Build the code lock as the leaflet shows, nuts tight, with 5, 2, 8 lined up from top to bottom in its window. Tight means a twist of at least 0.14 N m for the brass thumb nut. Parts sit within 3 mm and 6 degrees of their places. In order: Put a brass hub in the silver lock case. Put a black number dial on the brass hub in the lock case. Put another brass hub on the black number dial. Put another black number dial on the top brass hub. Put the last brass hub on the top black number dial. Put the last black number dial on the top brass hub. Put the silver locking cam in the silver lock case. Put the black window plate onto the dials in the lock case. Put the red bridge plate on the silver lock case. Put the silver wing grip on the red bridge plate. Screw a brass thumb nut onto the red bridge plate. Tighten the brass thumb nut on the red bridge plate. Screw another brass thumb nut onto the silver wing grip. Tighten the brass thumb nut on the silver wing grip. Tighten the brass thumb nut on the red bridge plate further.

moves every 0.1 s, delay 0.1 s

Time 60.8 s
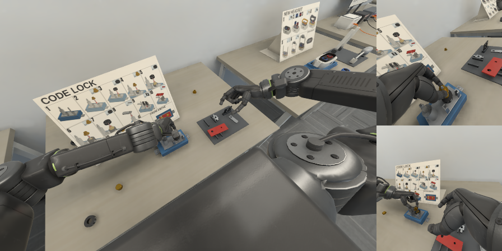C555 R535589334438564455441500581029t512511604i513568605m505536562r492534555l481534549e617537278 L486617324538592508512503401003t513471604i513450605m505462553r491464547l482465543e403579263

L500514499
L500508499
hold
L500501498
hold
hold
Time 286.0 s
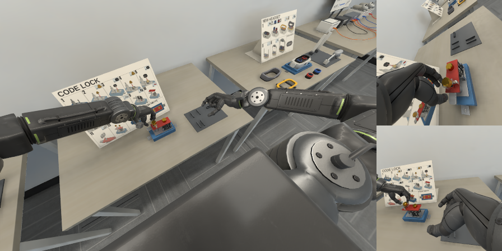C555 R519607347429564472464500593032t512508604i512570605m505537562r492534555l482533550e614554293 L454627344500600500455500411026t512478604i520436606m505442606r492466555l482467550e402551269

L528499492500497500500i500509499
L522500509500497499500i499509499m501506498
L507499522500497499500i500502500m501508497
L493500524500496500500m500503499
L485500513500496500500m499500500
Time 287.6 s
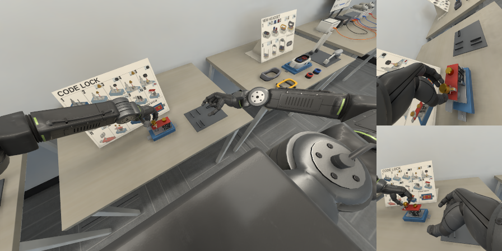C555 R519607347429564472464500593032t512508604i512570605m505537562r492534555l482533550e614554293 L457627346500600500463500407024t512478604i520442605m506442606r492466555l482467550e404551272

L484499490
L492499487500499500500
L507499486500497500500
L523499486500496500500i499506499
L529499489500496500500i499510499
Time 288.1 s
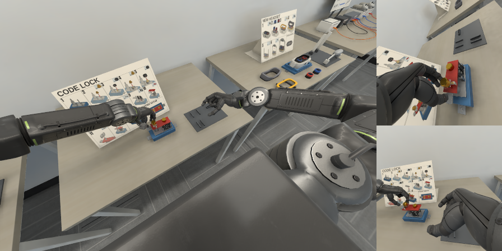C555 R519607347429564472464500593032t512508604i512570605m505537562r492534555l482533550e614554293 L455627342500600500465500406028t512479604i520434606m506442606r492466555l482467550e402551269

L525500503500497500500i499512498m500502499
L514499517500497500500m500508498e521502516
L498499523500496500500i501500500m500507498e517500513
L485500520500496500500i501497501m500502500e508498506
L476501512500496500500m500499500
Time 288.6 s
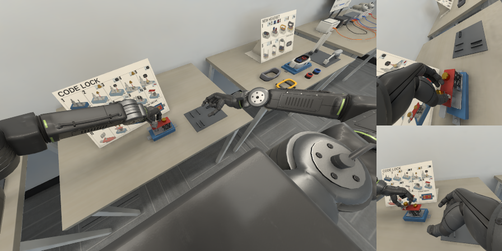C555 R519607347428564472464500593032t512508604i512570605m505537562r492534555l482533550e613555294 L461627347500600500470500405023t514480605i520445605m505444605r492466555l482467550e407553274

L472499505501496500500
L475499491501496500500t492493499
L484499479500496500500t493490499
L502499475500496500500t498496500
L517498479500496500500t501500500
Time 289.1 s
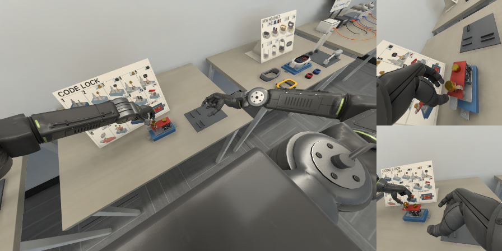C555 R519607347429564472464500593032t512508604i512570605m505537562r492534555l482533550e614554293 L453628345500600500475500403023t511478604i520443605m505442605r492466555l482467550e402553269

L528499486500496500500
L533499492500497499500
L524499506500497500500i500509498e518503514
L511499519500497500500i499505499m501507499e520501515
L494499523500496500500i500501500m501506499e514500510
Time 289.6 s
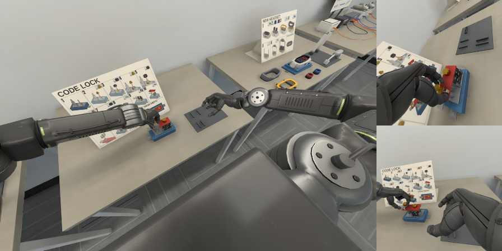C555 R519607347429564472464500593032t512508604i512570605m505537562r492534555l482533550e614555293 L462627343500600500481500402025t513479604i520443605m505440606r492466555l482467550e406554273

L482500518500496500500m500502499e504501503
L475500508500496499500i500499500m500500499e494499495
L471500500501496500500t496497500m500499500
L476499488501496500500t492493499
L487500477501496500500t492490498
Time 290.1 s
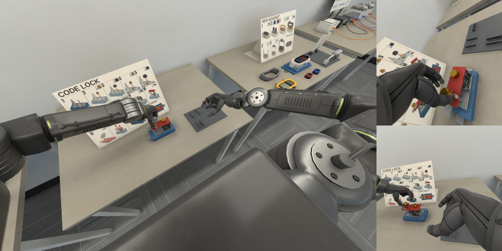C555 R519608348428564472464500593032t512508604i512570605m505537562r492534555l482533550e613555294 L454628348500600500487500401029t515484605i520443605m505443605r492466555l482467550e404556272

L505500475500496500500t498496499
L520499481500496500500t501500500
L530499490500496500500e513503511
L534499497500497500500
L523499509499497500500i500510499
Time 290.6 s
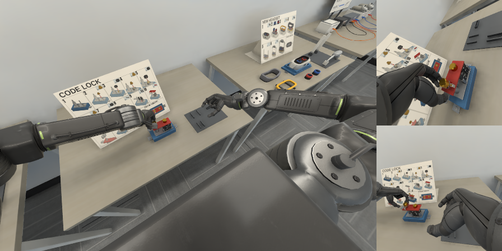C555 R519608347429564472464500593032t512508604i512570605m505537562r492534555l482533550e614555293 L459628342500600500493500400029t512478604i520436606m505438606r492466555l482467550e405556271

L508498520500497500500m501507498
L490499521500496500500i500501500m500505499
L479500515500496500500i500499500m500501500
L473500505500496500500
L472499497501496500500i500499500
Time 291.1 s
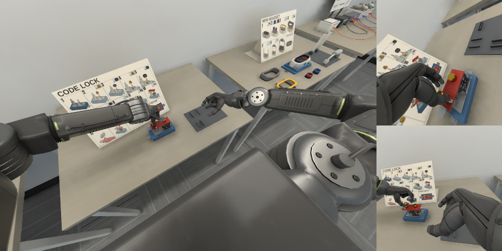C555 R519607347429564472464500593032t512508604i512570605m505537562r492534555l482533550e613554293 L459627348500600499498499400027t518483605i520443605m506443605r492466555l482467550e407556274

L478499485501496500500t492493499e484497488
L491499476500496500500t493490499e486496489
L508500476500496500500t498496499e495498496
L522500484500496500500t501500500
L530499494500496500500
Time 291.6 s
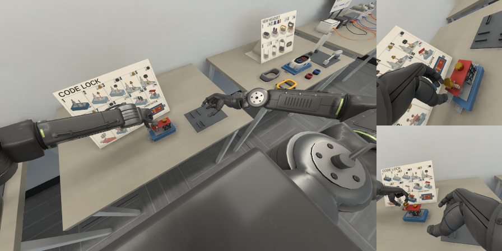C555 R519608347429564472464500593032t512508604i512570605m505537562r492534555l482533550e614555293 L455628342500600500504500400024t511477604i519440606m506443605r492466555l482467550e404556271

L534499501500497500500
L521499512500497500500i501509499
L505499521500496500500i500505499
L487499520500496500500i500501500m500505499
L477500512500496499500m500501500
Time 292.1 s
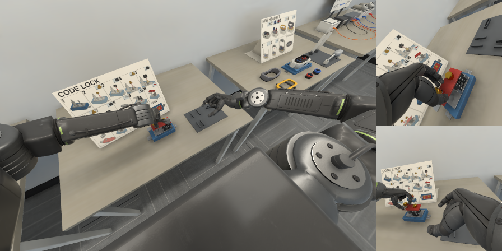C555 R519607347428564472464500593032t512508604i512570605m505537562r492534555l482533550e613555293 L461628346499600500509500400024t513479604i520444605m506442605r492466555l482467550e410558275

L473500501500496499500e489496493
L472499493500496500500i500499500
L480499483501496501500t492494499
L493499475501496500500t492491499
L511500477500496500500t497496499
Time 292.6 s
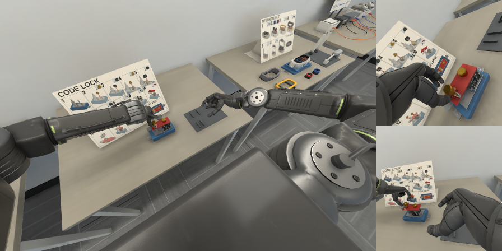C555 R519607347429564472464500593032t512508604i512570605m505537562r492534555l482533550e613554294 L453628346500600500515500401025t513480605i520442605m505443605r492466555l482467550e405557272

L524499487500496500500t500499500
L531499498500496500500t501501500
L533499505500497500500i501505500e525502517
L519499514500497500500t501501500i500509499
L501499521500497500500m501507498
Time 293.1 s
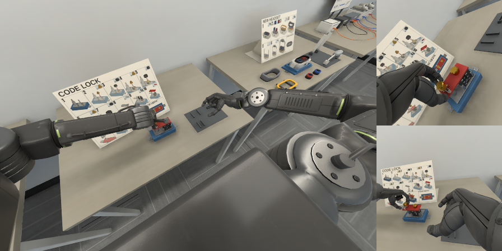C555 R519607347429564472464500593032t512508604i512570605m505537562r492534555l482533550e614555293 L462628343500600500521500402028t512479604i520441606m505436607r492466555l482467550e411558275

L484499518500496500500i500501499m500506498
L477500509500496500500i500499500m500501499
L482500495500496500500
L490499487500496500500m500499501
L496499487t493495499
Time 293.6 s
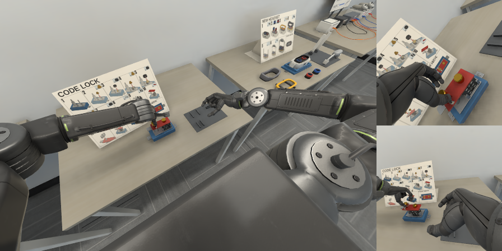C555 R519607347429564472464500593032t512508604i512570605m505537562r492534555l482533550e613554293 L457628347500600499526500403028t518483605i520442605m506443605r492466555l482467550e409559275

Lt494494499
Lt498497500
Lt501500500
hold
hold
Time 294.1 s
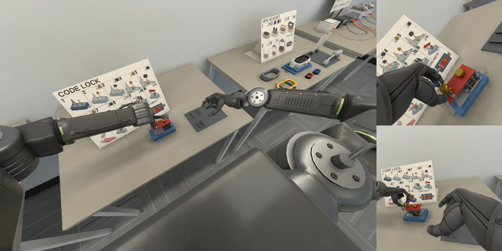C555 R519607347429564472464500593032t512508604i512570605m505537562r492534555l482533550e613555293 L457628345500600499528499404024t512478604i520442605m506442606r492466555l482467550e409559274

hold
L499499498
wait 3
L495499490
L492499483
L500499485501499500500e495497497
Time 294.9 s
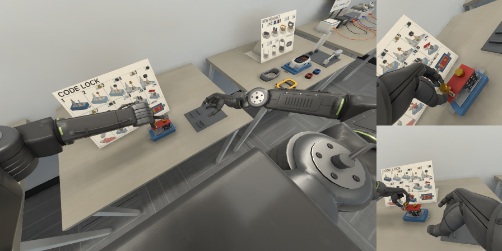C555 R519607347429564472464500593032t512508604i512570605m505537562r492534555l482533550e613555293 L456628343500600499528499404025t513479604i520442605m506442606r492466555l482467550e407559273

L513499493500498500500
L526499502500498500500i499506499
L530499508500498500500i499509499
L517499516500498500500i500511498
L500499522500498500500i500506499m501507498
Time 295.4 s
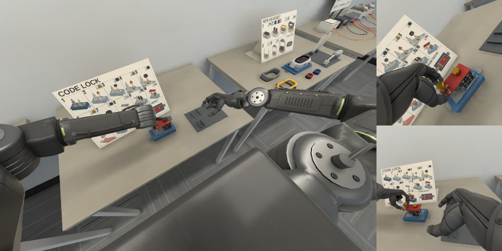C555 R519607347429564472464500593032t512508604i512570605m505537562r492534555l482533550e614554293 L462628343500600500530500405028t513479604i520442605m505436607r492466555l482467550e413559276

L483499517500497500500i501500500m500506497
L475500507i500498500m500501499e492499495
L472500495501497499500i500497500e484495491
L474499488501497500500m500499501e482495489
L484499479501497500500t493493500i500499501e484497490
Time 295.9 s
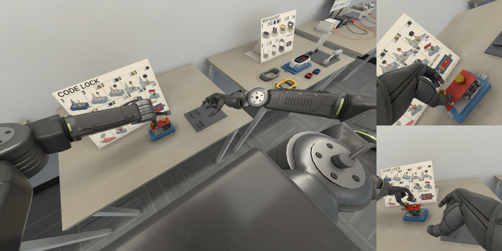C555 R519607347428564472464500593032t512508604i512570605m505537562r492534555l482533550e613555293 L456628347500600500534500406031t519486605i520443605m506443605r492466555l482467550e409559275

L499499474500497500500t494490499
L515500480500497500500t498496499
L525499492t500500499
L530499505500497500500t501502500
L531499512500498500500
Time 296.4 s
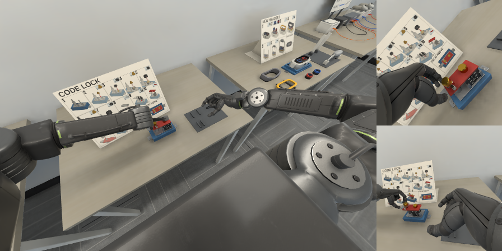C555 R519607347429564472464500593032t512508604i512570605m505537562r492534555l482533550e614555293 L458628341500600500538500408027t512478604i519435606m506442605r492466555l482467550e411560275

L516499518500498500500i500509499e521502512
L497499521500498500500i500505499e511500506
L481499515500498500500i500501499m500505498e499497500
L474499504500497500500i500499500m500501500
L473499493
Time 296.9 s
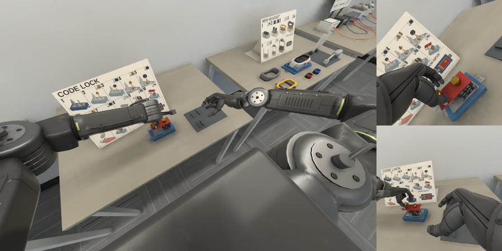C555 R519607347428564472464500593032t512508604i512570605m505537562r492534555l482533550e613555293 L459628348500600499541500409024t513480604i520444605m505443605r492466555l482467550e414560278

L475499486501497500500t497497500
L486499478501497500500t493493499
L501499474500497500500t494490499
L517500482500497500500t499496500
L526499495t501500500
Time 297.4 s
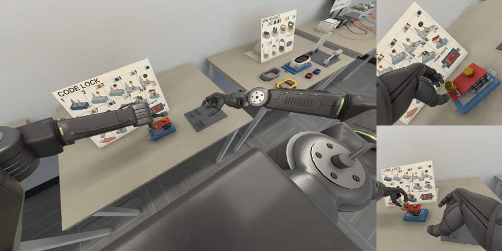C555 R519607347429564472464500593032t512508604i512570605m505537562r492534555l482533550e614554293 L454628342500600500545500411023t511478604i520442605m505442605r492466555l482467550e409560274

L530499507500497500500e527501516
L530499514i501504499e531496518
L514499519500498500500i501509499e525490515
L498499522500499499500i500507499m502504499e513491508
L482499514500498500500i500501500m501506498
